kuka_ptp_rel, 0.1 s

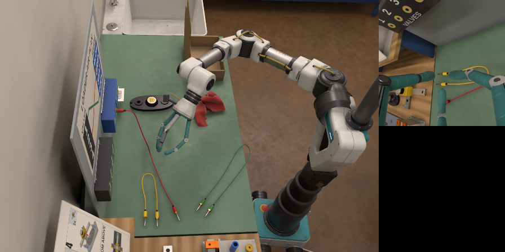R joints 86 40 -75 95 -90 49 -5, 649 65 202, 43 67 -60, -32 -52 -80, 28, tips 0 -20 199, 18 10 199, -18 10 199. Torso joints 348. Camera 591 759 1314, -3 -59 -81, -100 -6 7

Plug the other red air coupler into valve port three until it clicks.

PTP_REL {A1 -1.60, A2 -1.37, A3 0.55, A4 -2.07, A5 3.03, A6 1.09, A7 -6.26}
GRIP(28.2)
